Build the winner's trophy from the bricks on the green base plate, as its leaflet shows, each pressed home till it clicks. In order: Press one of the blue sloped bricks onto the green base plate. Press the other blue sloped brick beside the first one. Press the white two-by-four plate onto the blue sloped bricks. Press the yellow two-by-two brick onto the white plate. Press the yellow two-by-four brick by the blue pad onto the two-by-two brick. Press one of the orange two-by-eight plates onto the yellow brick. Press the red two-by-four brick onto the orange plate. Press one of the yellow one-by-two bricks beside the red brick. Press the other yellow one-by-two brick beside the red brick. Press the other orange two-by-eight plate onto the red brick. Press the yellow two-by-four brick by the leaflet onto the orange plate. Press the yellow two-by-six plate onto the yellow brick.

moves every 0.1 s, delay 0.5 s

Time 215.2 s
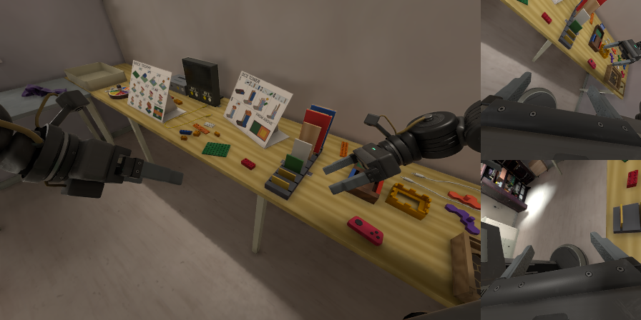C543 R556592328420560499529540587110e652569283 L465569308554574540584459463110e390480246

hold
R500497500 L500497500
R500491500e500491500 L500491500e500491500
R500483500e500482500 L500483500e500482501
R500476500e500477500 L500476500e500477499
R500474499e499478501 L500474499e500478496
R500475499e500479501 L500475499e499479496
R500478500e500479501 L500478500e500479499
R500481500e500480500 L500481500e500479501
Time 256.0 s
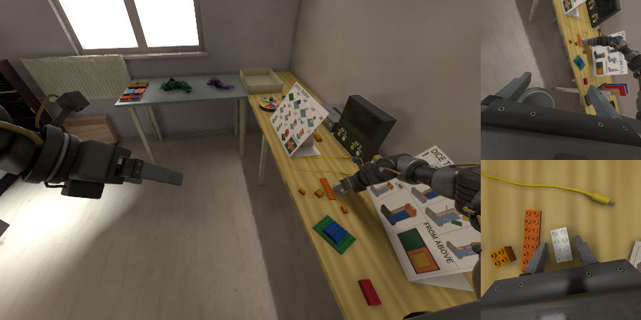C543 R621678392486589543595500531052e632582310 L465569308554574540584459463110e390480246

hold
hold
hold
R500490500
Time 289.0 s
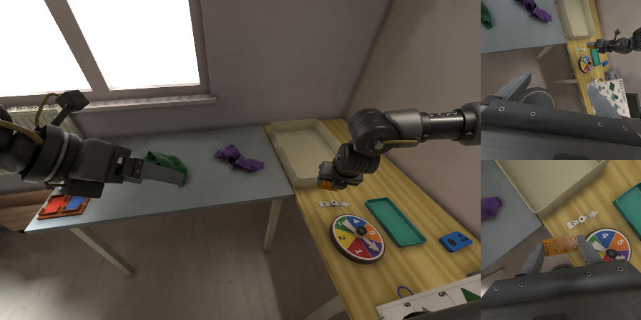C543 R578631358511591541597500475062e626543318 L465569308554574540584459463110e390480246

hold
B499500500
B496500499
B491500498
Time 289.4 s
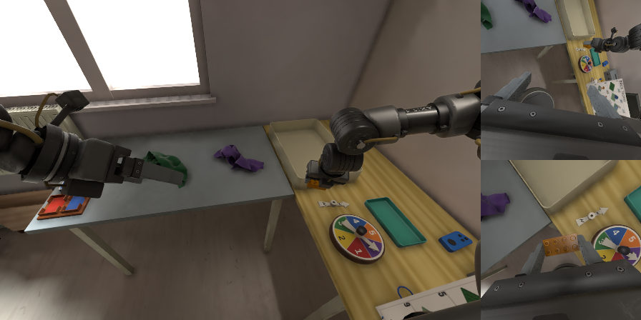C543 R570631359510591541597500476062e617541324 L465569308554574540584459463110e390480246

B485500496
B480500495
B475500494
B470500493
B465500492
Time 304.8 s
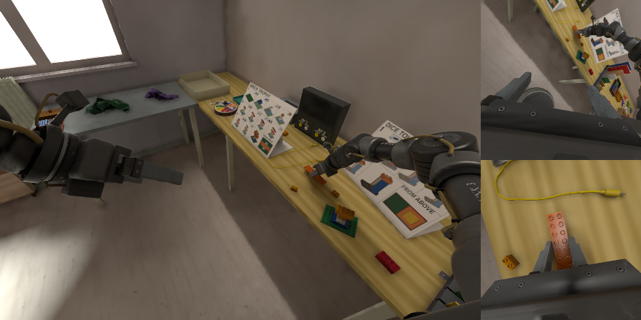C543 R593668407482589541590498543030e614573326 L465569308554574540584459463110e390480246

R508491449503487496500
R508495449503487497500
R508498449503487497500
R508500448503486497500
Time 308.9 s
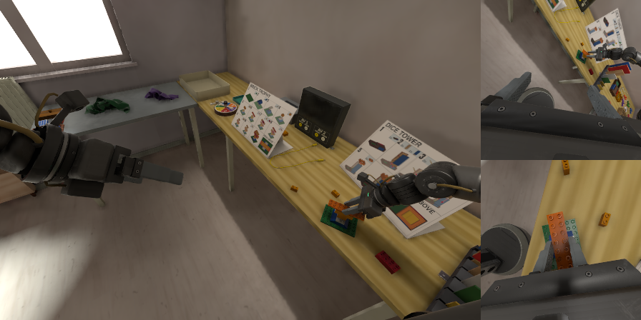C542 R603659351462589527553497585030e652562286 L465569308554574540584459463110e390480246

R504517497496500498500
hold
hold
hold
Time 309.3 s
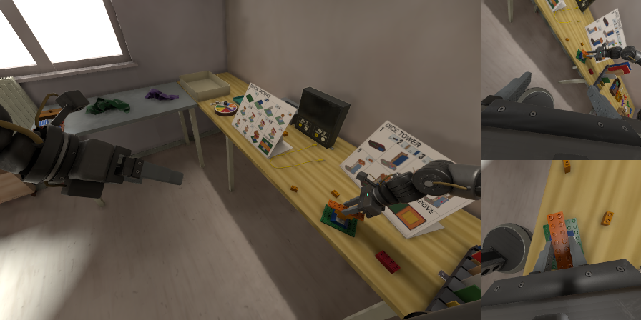C542 R603660352462589525553500585030e651563289 L465569308554574540583459463110e391480247

R502509498498500499500
R501503499499500500515
R500502499
R500502500500500500500
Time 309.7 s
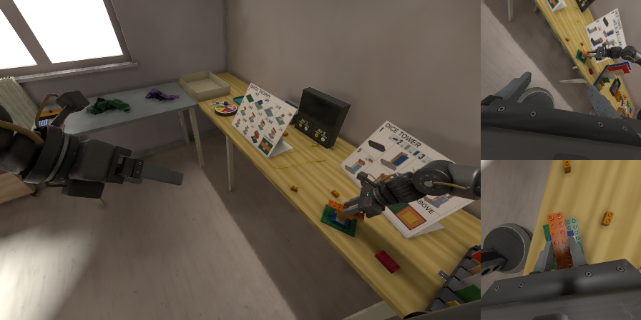C542 R603660352461589525553500585030e652563289 L465569308554574540583459463110e391480247

hold
hold
R500499499
hold
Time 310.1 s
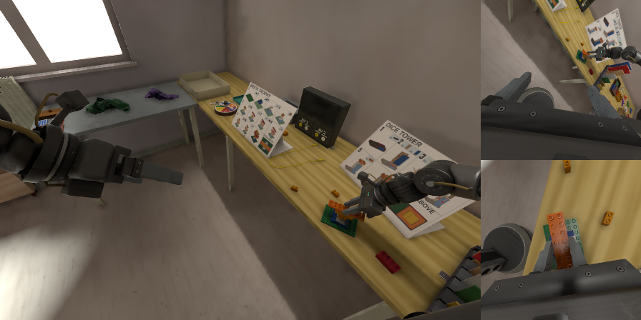C542 R603660351461589524553500585030e651563287 L465569308554574540583459463110e390480246

hold
hold
R500489500
R500480500500501500500
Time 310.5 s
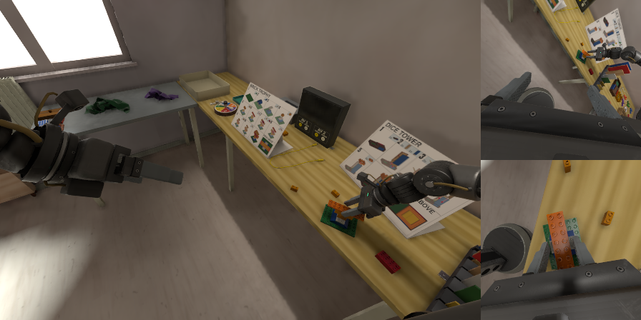C542 R603660351461589525553500585045e651563287 L465569308554574540583459463110e390480246

R501481499500506500500
R503489498500511500500
R505494497500515500500
R507497495499518500500
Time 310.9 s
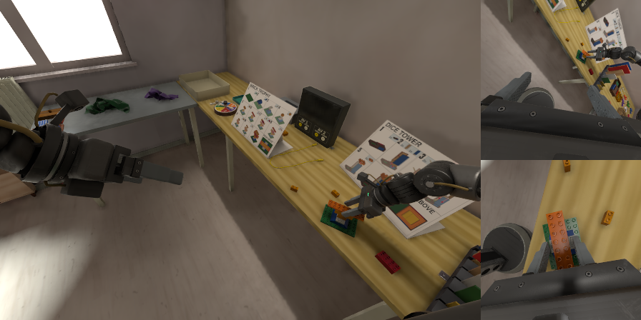C543 R603660351461589524553500585045e651563287 L465569308554574540584459463110e390480246

R508498492499519499500
R509499491499519499539
R510499490500519499500
R510499489499519500500
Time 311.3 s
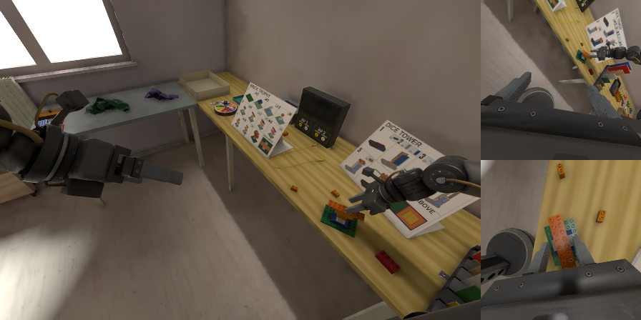C542 R604654351464589529562500579045e653561283 L465569308554574540583459463110e390480246

R510499488499519500500
R511500487499519500500
R510500486499519499500
R510500486499518499500
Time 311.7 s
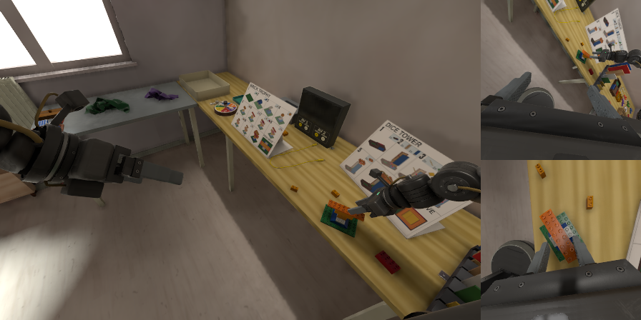C543 R607653347474589536581500559047e655562277 L465569308554574540584459463110e390480246

R510500486499518500500
R510500486499519500500
R510500485499519500500
R509501485499518500500
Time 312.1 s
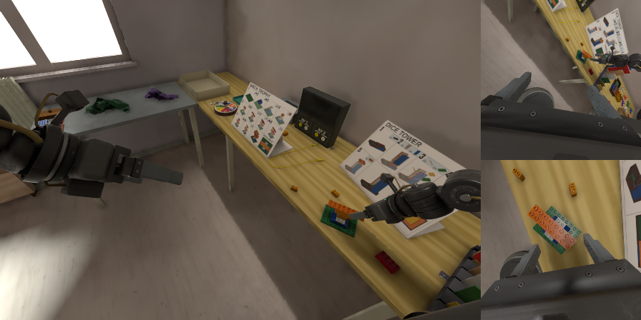C543 R612653342485590541594501534084e657562271 L465569308554574540584459463110e390480246

R509501485499519500500
R508501485499519500500
R508501484499519500500
R508502484499518500500
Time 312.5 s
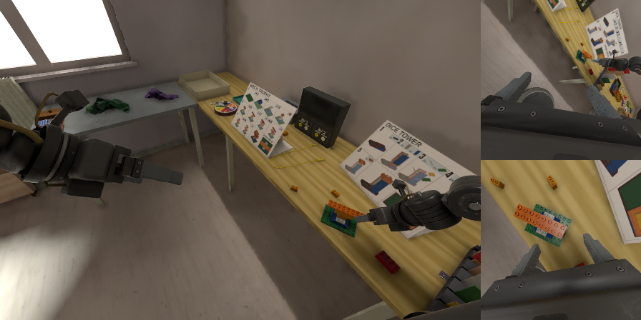C543 R616652336497591542600500507084e658562267 L465569308554574540584459463110e390480246

R507502484499518500500
R507503484498519500500
R506503485498519500500
R506503485499519500500
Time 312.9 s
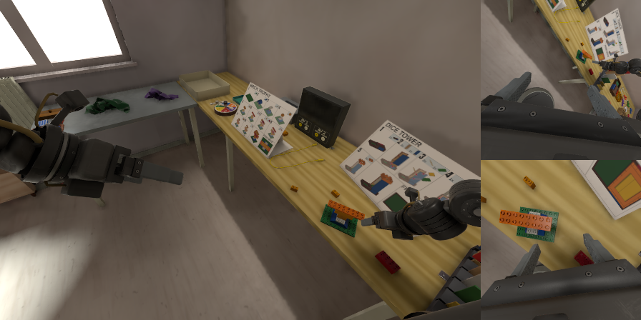C543 R620653330508591541598501479084e658562266 L465569308554574540584459463110e390480246

R506504485499519501500
R506505484499519501500
R505506484499519501500
R504507485499519500500e494500519
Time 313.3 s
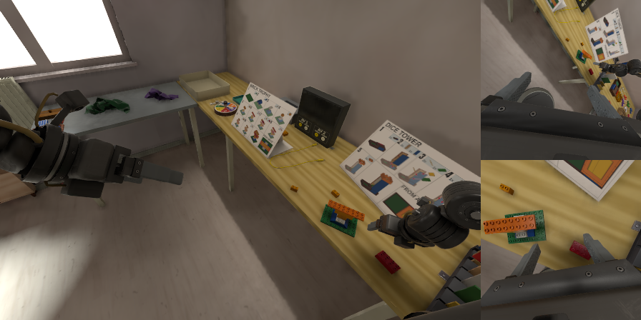C542 R623654323518592535589500454084e658562268 L465569308554574540584459463110e390480246

R503510486499519500500e493500522
R503512488499518501500
R503517489499517501500
R502520491499514500500
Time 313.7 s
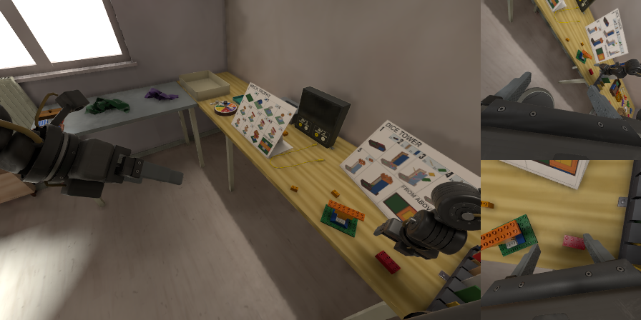C543 R625655316526592528573501431084e657563272 L465569308554574540584459463110e390480246

R500520495500509500500
R500516499
R500509500
hold
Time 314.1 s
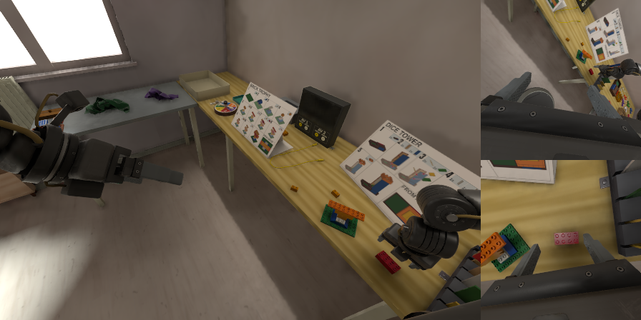C543 R627660311531593520552501414084e654563279 L465569308554574540584459463110e390480246

hold
hold
hold
R501505501
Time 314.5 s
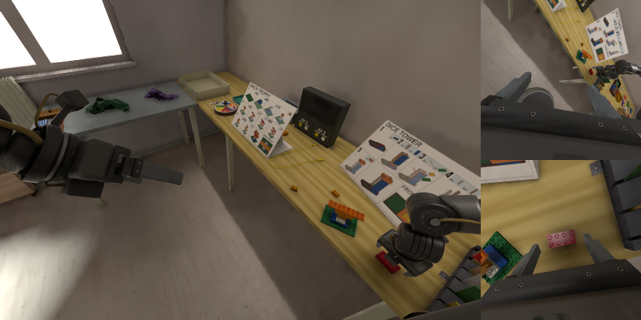C543 R627668309533593516542500409084e652566285 L465569308554574540584459463110e390480245

R503510501499500500500
R504514501
R504515501
R504513501
R502509501
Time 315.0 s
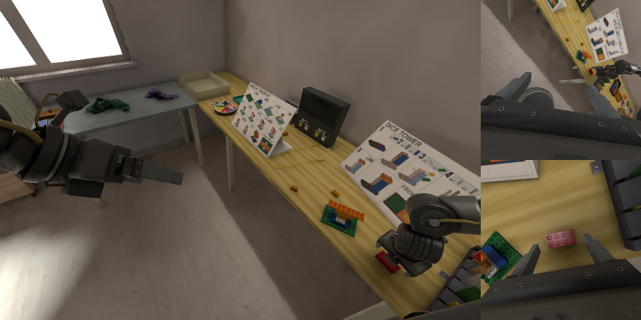C542 R627668309533593516542501409084e652566285 L465569308554574540584459463110e390480246

R501505500
R500503500e501504497
hold
hold
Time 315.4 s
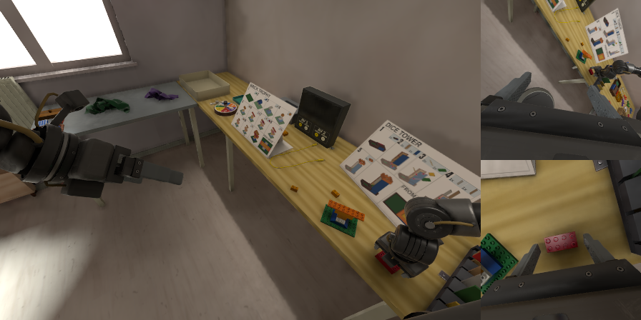C543 R628673310533593515542500409084e651568286 L465569308554574540584459463110e390480246

R500500500
R500500500500500500460
R500500499500500500460
R500500500500500500460
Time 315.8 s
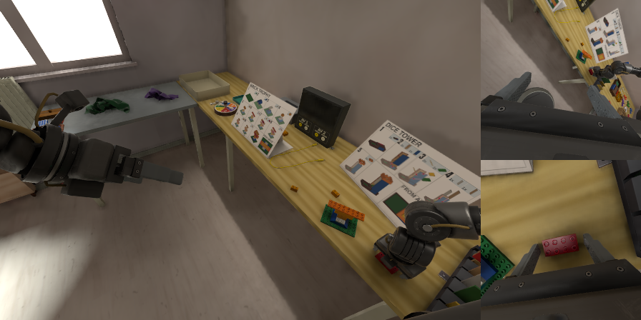C543 R629676310533593515542500409084e651569286 L465569308554574540584459463110e390480246

R500500500500500500460
R500500500500500500460
R500500500500500500490
R500500500500500500490
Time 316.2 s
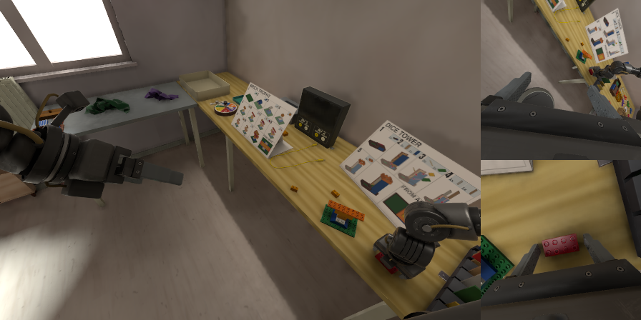C543 R629676310533593515542500409082e651570285 L465569308554574540584459463110e390480246

R500500500500500500490
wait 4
R500490500
R500479500
R499467502501498499500
R498460505501496498500
R495457514501492497500
R491458524502489495500
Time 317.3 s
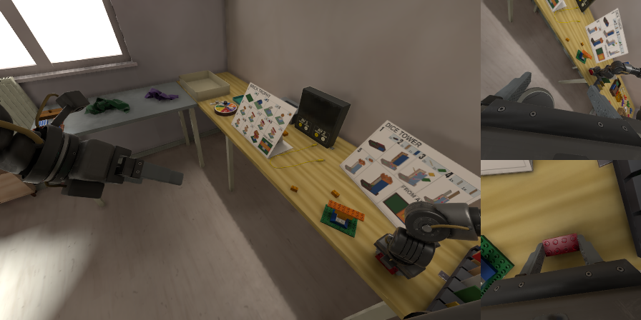C543 R629676310533593515542500409062e651570285 L465569308554574540584459463110e390480246

R485466535503486494500e488488530
R480476543504484494500e480484539
R475485546504484494500e476486544
R471491547505484494500e472488546
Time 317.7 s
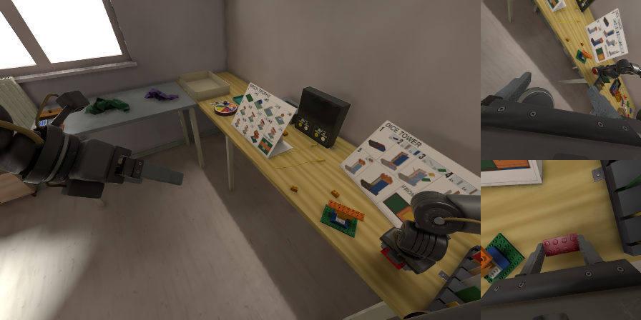C542 R628664311533593517545500411062e653566281 L465569308554574540584459463110e390480246

R468497544505484495500e471491541 Le500501499
R467500541505484496500e472496534
R470502534505485497500e479501525
R475504525505487497500
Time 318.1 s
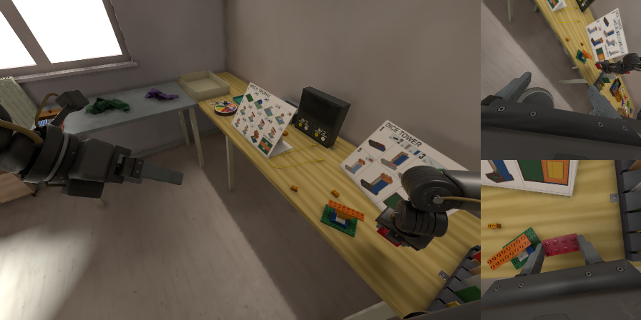C542 R623649324535589527561500421062e649560291 L465569308554574540584459463110e390480246

R486510512
R495512505502497500500
R500509500
hold
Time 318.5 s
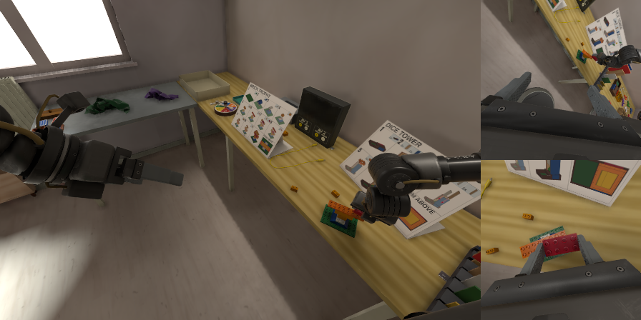C543 R610648342534584541578499437062e637557308 L465569308554574540584459463110e390480246

hold
R500499500
hold
hold
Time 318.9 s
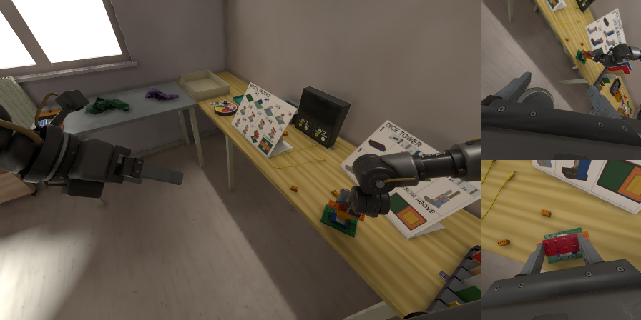C543 R603651350531581549585500447062e632559313 L465569308554574540584459463110e390480246

hold
hold
hold
R500503500499500500500
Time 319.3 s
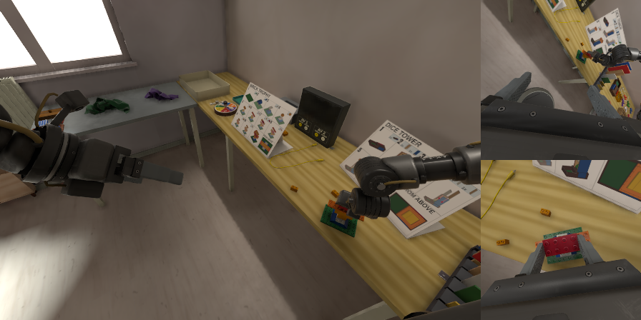C542 R603652350530581550585500447062e633560313 L465569308554574540584459463110e390480246

R500506501
R500506501
R500506500
R500506501
R501505502
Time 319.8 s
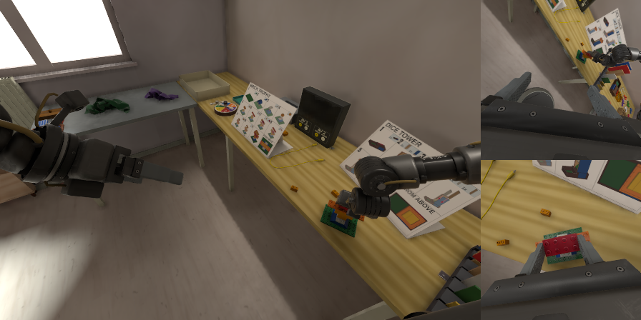C543 R603652350530581550585500447062e633560313 L465569308554574540584459463110e390480246

R499503502
hold
R501501500
R503501500
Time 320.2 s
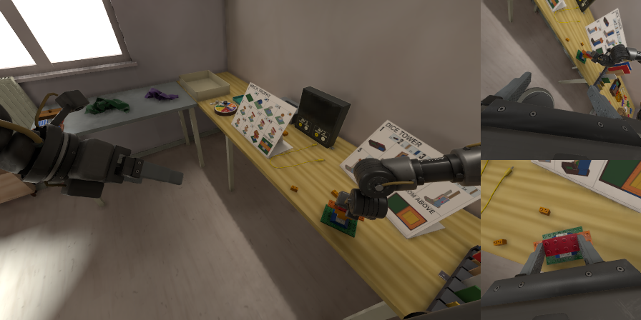C543 R603655350531582549585500447062e633561313 L465569308554574540584459463110e390480246

R502501501
R500501502499500500500
R500502502496500502500
R501503502493500504500
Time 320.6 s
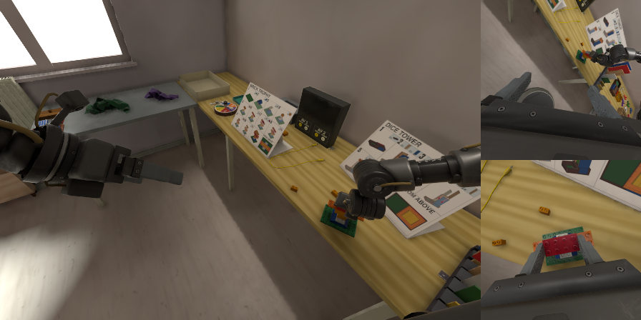C542 R603656351531582549585500447062e633562313 L465569308554574540584459463110e390480246

R502503502489500507500
R502503501487500508500
R501504501490500507500
R501506500493500505500
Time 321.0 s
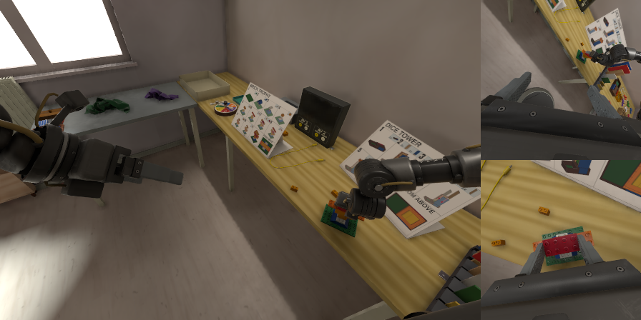C542 R604656351530582548585499447062e633562313 L465569308554574540584459463110e390480246

R501508500496500502500
R502512499497500501500
R503514499
R503515499
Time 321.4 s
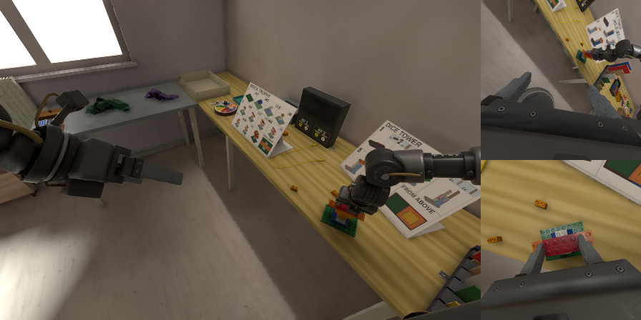C542 R604656352523590536585499447062e637560309 L465569308554574540583459463110e390480246

R503515499497500501500
hold
hold
R502509499498500500500
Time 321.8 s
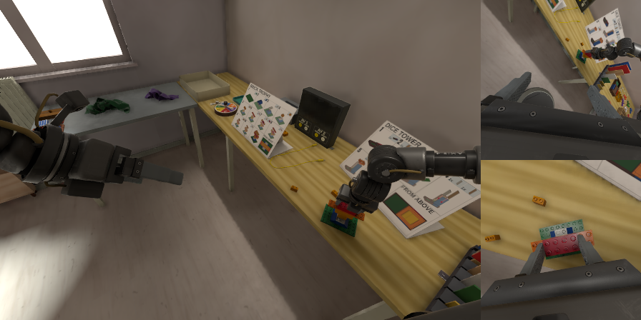C542 R605657352519593531585500447062e638560308 L465569308554574540583459463110e391480247

R500503499499500500515
R500502499
hold
hold
hold
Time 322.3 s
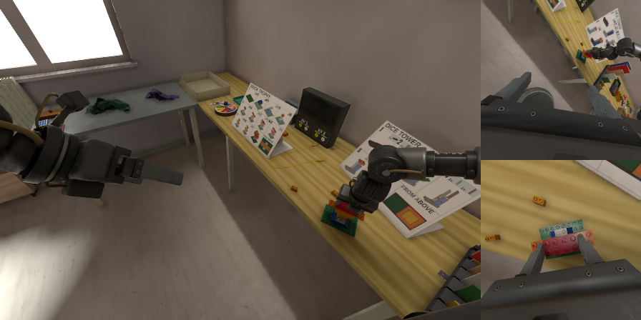C542 R605657352519593531585500447062e639560308 L465569308554574540583459463110e391480247

R500499500
hold
hold
hold
